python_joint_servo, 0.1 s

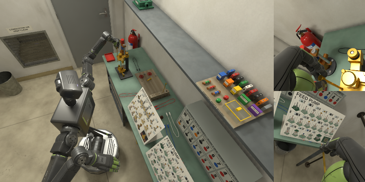R joints 30 94 15 137 -81 93 -132, 303 -313 1206, 0 0 -100, 100 1 0, 96, tips 15 -12 123, 21 106 124, 4 106 125, -13 107 122, -28 104 102. L joints 117 110 -74 79 54 -90 18, 188 786 1180, 2 6 -100, -45 -89 -7, 3, tips 14 -36 124, 24 -53 125, 6 -55 125, -10 -43 56, -22 -42 51. Torso joints 471. Base. Camera 441 -472 2114, -1 60 -80, 100 6 4
right.servo_j([0.531, 1.645, 0.256, 2.399, -1.413, 1.615, -2.303])
right.gripper.move(0.096)
right.move_thumb(0.015, -0.012, 0.123)
right.move_index(0.021, 0.106, 0.124)
right.move_middle(0.004, 0.106, 0.125)
right.move_ring(-0.013, 0.107, 0.122)
right.move_little(-0.028, 0.104, 0.102)
left.servo_j([2.046, 1.925, -1.284, 1.388, 0.938, -1.576, 0.317])
left.gripper.move(0.003)
left.move_thumb(0.014, -0.036, 0.124)
left.move_index(0.024, -0.053, 0.125)
left.move_middle(0.006, -0.055, 0.125)
left.move_ring(-0.010, -0.043, 0.056)
left.move_little(-0.022, -0.042, 0.051)
torso.move(0.471)
base.move(0.000, 0.000, 0.000)

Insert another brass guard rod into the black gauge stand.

right.servo_j([0.532, 1.644, 0.256, 2.399, -1.413, 1.616, -2.303])
left.servo_j([2.044, 1.972, -1.351, 1.421, 0.962, -1.515, 0.347])
left.gripper.move(0.000)
left.move_thumb(0.016, -0.054, 0.117)
left.move_index(0.021, -0.042, 0.120)
left.move_middle(0.006, -0.045, 0.120)
left.move_ring(-0.011, -0.043, 0.056)
left.move_little(-0.021, -0.041, 0.052)
